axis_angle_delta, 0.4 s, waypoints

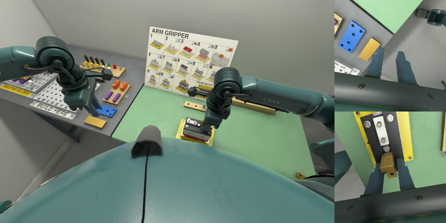R 333 -186 119, 0 -1 -100, 91 -42 0, 25. L 399 211 182, 0 0 -100, -100 -1 0, 24. Base. Head -6 55. Camera 101 -8 559, 57 -6 -82, -11 -99 0

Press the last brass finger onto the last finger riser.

right position: 0.0 0.0 7.3; rotation: -0.89 0.44 0.08 0.1
base: 0.0 0.0 0.0
head: 0.0 -0.1
